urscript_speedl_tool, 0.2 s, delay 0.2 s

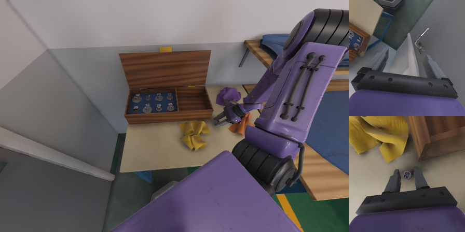R 255 589 378, -57 82 0, 0 0 100, 37. L -519 124 103, 0 100 0, -85 0 -52, 94. Base. Head -31 54. Camera 616, 0 81 58, 100 0 0

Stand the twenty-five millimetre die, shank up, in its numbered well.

speedl(in_tool([-0.005, 0.000, 0.013, 0.03, -0.67, 0.02]), a=5) # right
rq_move(156) # right
speedl(in_tool([0.000, 0.000, 0.000, 0.00, 0.00, 0.00]), a=5) # left
rq_move(0) # left
set_base([0.000, 0.000, 0.00])
set_head([0.00, 0.00])
